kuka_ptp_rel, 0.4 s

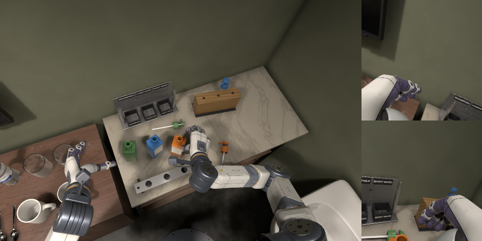R joints 32 29 -54 132 -15 -109 92, 499 -134 178, 46 10 -88, 72 -62 31, 51, tips 16 19 124, 21 83 126, 4 87 125, -12 88 122, -28 90 109. L joints 30 43 -17 139 34 -88 101, 512 174 316, 43 -66 -62, -82 -58 5, 96, tips 15 12 123, 21 -106 124, 4 -106 125, -13 -107 122, -28 -104 102. Torso joints 724. Camera 219 86 1055, 37 -24 -90, -39 -92 8

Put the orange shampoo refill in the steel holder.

R: PTP_REL {A1 -0.32, A2 -0.17, A3 -0.34, A4 -0.90, A5 -0.44, A6 0.85, A7 0.40}
R: GRIP(65.2)
